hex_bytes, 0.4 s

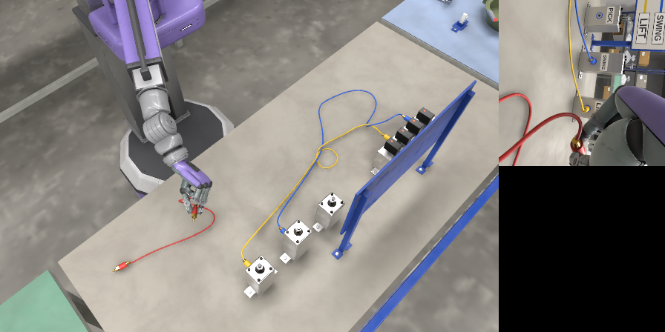R -185 955 456, -17 67 -73, 98 2 -21, 0, tips 11 38 122, 16 61 122, 7 33 70, -8 29 64, -17 31 56. Base. Camera 1053, -4 85 52, 100 4 0

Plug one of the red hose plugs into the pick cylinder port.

98ABAE6675787DC5B8FFE800800800800800800800800800800800800800800800800800800
